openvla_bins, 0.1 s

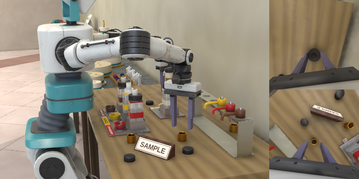R 180 133 1367, 3 97 25, -85 -11 52, 56. L 186 -2 2027, 3 97 26, 86 -16 48, 54. Base. Camera 1364, -3 -97 -25

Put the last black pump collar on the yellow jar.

128 128 128 128 128 128 111 121 122 112 127 111 124 87 128 128 128
